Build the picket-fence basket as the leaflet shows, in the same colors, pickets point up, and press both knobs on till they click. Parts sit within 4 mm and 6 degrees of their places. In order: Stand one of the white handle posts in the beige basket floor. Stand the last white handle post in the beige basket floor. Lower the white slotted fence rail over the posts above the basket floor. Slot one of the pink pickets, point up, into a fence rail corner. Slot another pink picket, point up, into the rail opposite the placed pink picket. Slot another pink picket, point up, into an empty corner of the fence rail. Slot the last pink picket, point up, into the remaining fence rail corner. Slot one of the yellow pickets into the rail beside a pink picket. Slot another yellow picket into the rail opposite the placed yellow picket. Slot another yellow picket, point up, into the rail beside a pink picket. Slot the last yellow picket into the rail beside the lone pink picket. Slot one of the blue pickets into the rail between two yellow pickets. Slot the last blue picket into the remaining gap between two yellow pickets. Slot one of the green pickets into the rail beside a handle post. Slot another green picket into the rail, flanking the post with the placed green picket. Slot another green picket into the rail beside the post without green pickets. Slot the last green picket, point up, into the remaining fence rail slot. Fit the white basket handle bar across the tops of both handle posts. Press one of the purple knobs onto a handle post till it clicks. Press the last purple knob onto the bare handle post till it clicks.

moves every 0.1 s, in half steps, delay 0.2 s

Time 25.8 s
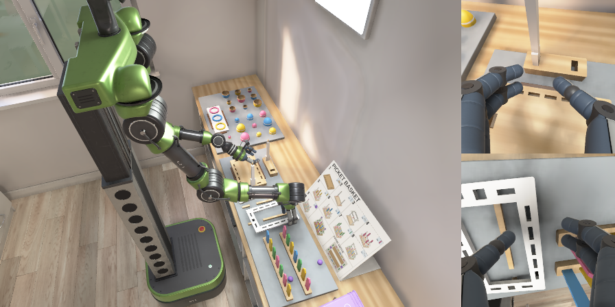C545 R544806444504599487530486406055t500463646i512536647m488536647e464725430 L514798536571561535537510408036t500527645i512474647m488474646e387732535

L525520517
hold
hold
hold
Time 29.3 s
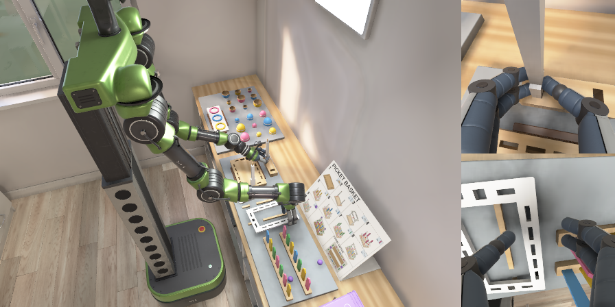C545 R544806444504599487530486406055t500463646i512536647m488536647e463725430 L528809544572561534537509407005t500511644i512488646m488489646e406732535

L418434509502500490500
L387454515
L365482519503498496500
L365500519
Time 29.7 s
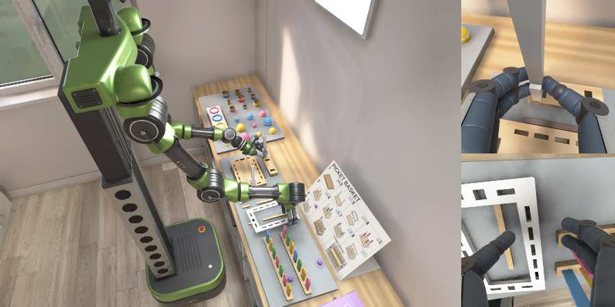C545 R544806444504599487530486406055t500463646i512536647m488536647e463725430 L521796545574558534537508407005t500511644i512488646m488489646e389732534

L380518516501496504500
L403530512501496506500
L439538508500498508500
L466540505
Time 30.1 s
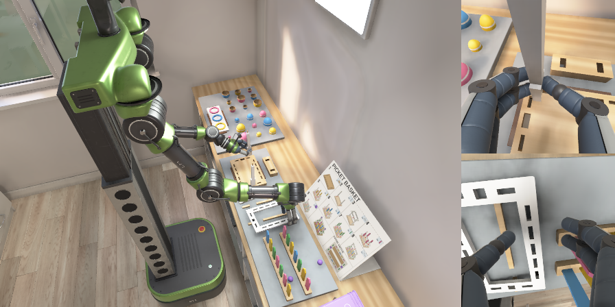C545 R543806444504599487530486406055t500463646i512536647m488536647e463725430 L501796548574558535537508408005t500511644i512488646m488489646e374730531

L487528501499500504500
hold
hold
hold
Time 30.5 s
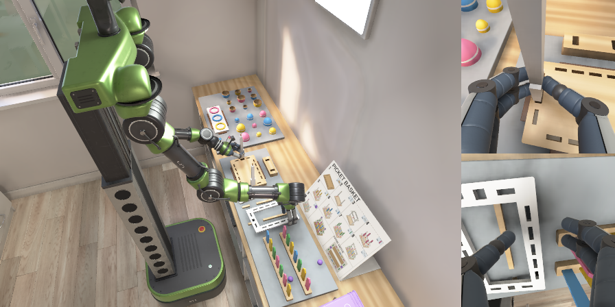C545 R544806444504599487530486406055t500463646i512536647m488536647e464725430 L493802549571561536538510408005t500511644i512488646m488489646e371729529

Lt500473485i500525487m500522488
hold
L500502500
L502508500
L502514498
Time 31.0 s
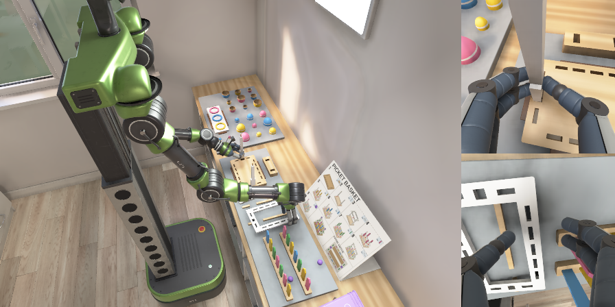C545 R544806444504599487530486406055t500463646i512536647m488536647e464725430 L493803549571561536538510408005t500511644i512488646m488489646e371729529

L502518498
L498522500
L498524500
L498522500
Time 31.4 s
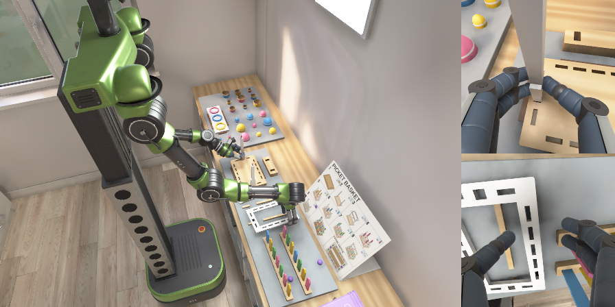C545 R544806445504599487530486406055t500463646i512536647m488536647e464725430 L494805549571561536538510408005t500511644i512488646m488489646e373729529

hold
hold
hold
hold
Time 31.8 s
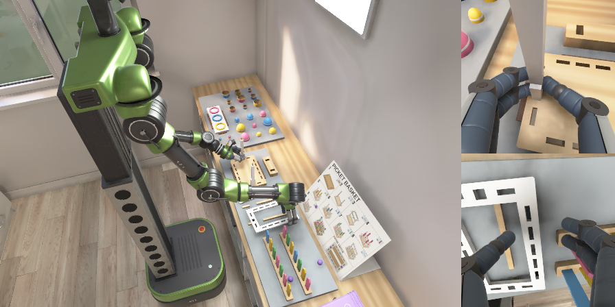C545 R544806445504599487530486406055t500463646i512536647m488536647e464725430 L494808549571561536538510408005t500511644i512488646m488489646e374730530

R491508504502500500500t500505500i500495500m500495500 L498500500t500486494i500514494m500512495
R484516507 Lt500499500i500501500m500501500
R484524507t500505500i500495500m500495500 L498502500t500501500i500499500m500499500
R489526504t500505500i500495500m500495500 Lt500502500i500497500m500497500
R496530501t500506500i500495500m500495500 Lt500503499i500497499m500497499
R498532502t500506500i500495500m500495500 L496496499t500508500i500492500m500492500
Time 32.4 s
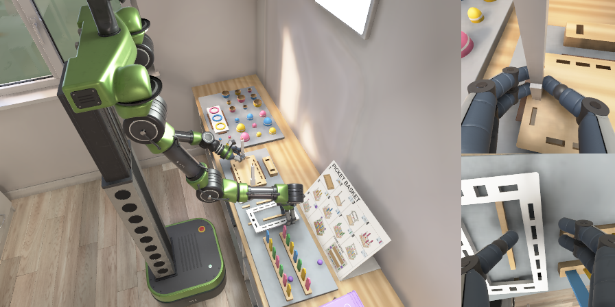C545 R542808445504599488530487406047t500468646i512532647m488532647e463725430 L494809549571561536538510408009t500513645i512487647m488487646e374730530

R498530500t500506500i500495500m500495500 L481482492t500517500i500484500m500485500
R498522500t500506500i500495500m500495500 L464468488499498504500t500515501i500486500
R500512500t500506500i500495500m500495500 L448464503498498510500
R498504500t500506500i500495500m500495500 L446468532494496517500
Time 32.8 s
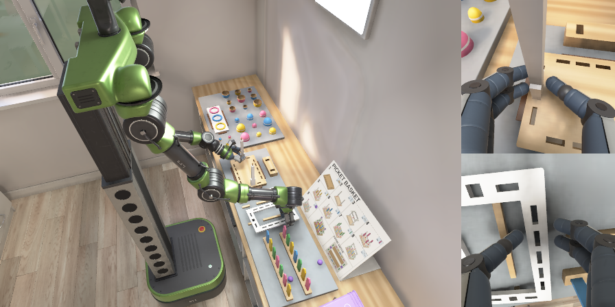C545 R542814446504599488531487406033t500475646i512525647m488525647e465724430 L493807548571561536538510408031t500524645i512476647m488477646e371729529

Rt500506500i500495500m500495500 L464484572491496525500
Rt500501500i500494500m500495500 L490492604488494530500
Rt500507497i500495498m500495498 L520486627487494534500
Rt500519492i500486495m500486495 L541468637486492538500
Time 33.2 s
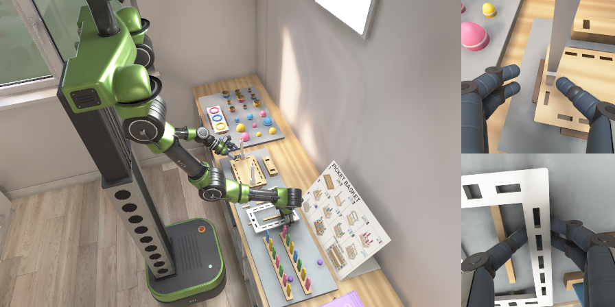C545 R541815445504599488530487406024t500480646i512521647m488521647e466724431 L485803554564569534538510408043t500531645i512470646m488471646e370728524

Rt500530485i500479491m500479491 L550452643488492538500
Rt500531483i500476490m500477490 L545444644488492536500
Rm500476490 L534448632493494525500
Ri500475489 L523454615
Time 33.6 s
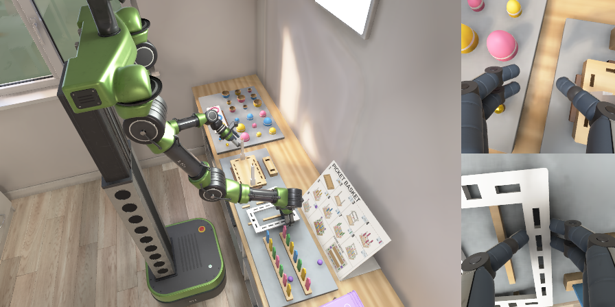C545 R542815445504599488530487406021t500482645i512520647m488520647e466724430 L490800574549582531539511409043t500531645i512470646m488471646e385732527

Rt500529485m500475489 L514466589
L511474566
L507484536
L503492517
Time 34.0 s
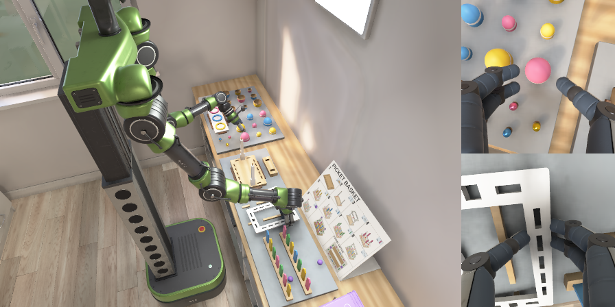C545 R542815446504599487530487406020t500483644i512520647m488520647e465724430 L495792596539588529541512409043t500531645i512470646m488471646e402732539

hold
L498498500
hold
hold
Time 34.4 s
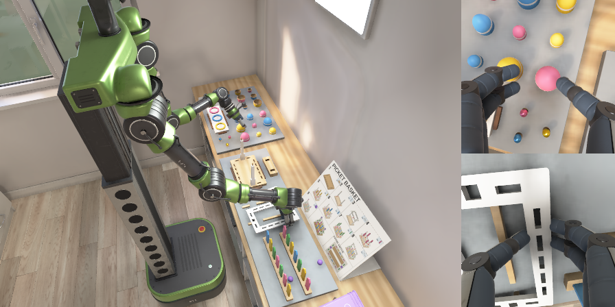C545 R542815446504599487530487406020t500483644i512520647m488520646e465724430 L496790599539588529541512409043t500531645i512470646m488471646e403732541

hold
hold
R498496500
hold
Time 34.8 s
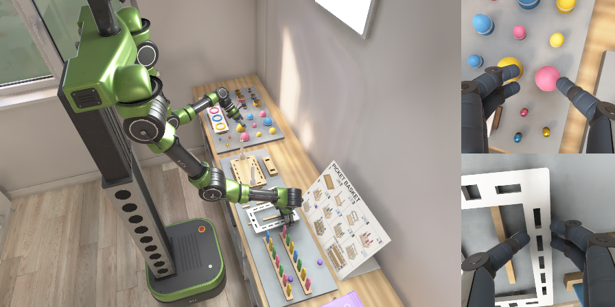C545 R542815446504599487530487406020t500483644i512520647m488520646e465724430 L496790599539587529541513409043t500531645i512470646m488471646e403732540

hold
R496498499
hold
hold
hold
